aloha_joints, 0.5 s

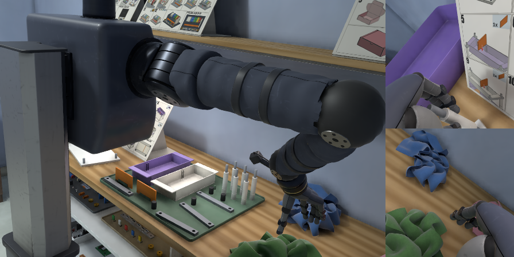R joints 54 95 -99 129 13 -42 87, 359 -403 152, 0 0 -100, 98 -19 0, 96, tips 15 -12 123, 21 106 124, 4 106 125, -13 107 122, -28 104 102. L joints 32 45 -5 44 16 -52 42, 545 704 106, 3 3 -100, -50 -87 -4, 9, tips 15 -35 124, 24 -60 125, 6 -59 125, -10 -43 56, -22 -42 51. Torso joints 830. Base. Camera -450 -694 653, 74 60 -31, 65 -76 8
[0.554, 0.793, -0.093, 0.774, 0.274, -0.909, 0.740, 0.09, 0.015, -0.035, 0.124, 0.024, -0.060, 0.125, 0.006, -0.059, 0.125, -0.010, -0.043, 0.056, -0.022, -0.042, 0.051, 0.943, 1.657, -1.720, 2.254, 0.231, -0.732, 1.524, 1.00, 0.015, -0.012, 0.123, 0.021, 0.106, 0.124, 0.004, 0.106, 0.125, -0.013, 0.107, 0.122, -0.028, 0.104, 0.102, 0.830, 0.000, 0.000, 0.000]

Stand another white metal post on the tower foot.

[0.568, 0.777, -0.100, 0.721, 0.262, -0.867, 0.737, 0.00, 0.017, -0.051, 0.118, 0.022, -0.051, 0.122, 0.006, -0.052, 0.122, -0.010, -0.043, 0.056, -0.021, -0.041, 0.051, 0.943, 1.657, -1.720, 2.254, 0.231, -0.732, 1.524, 1.00, 0.015, -0.012, 0.123, 0.021, 0.106, 0.124, 0.004, 0.106, 0.125, -0.013, 0.107, 0.122, -0.028, 0.104, 0.102, 0.830, 0.000, 0.000, 0.000]
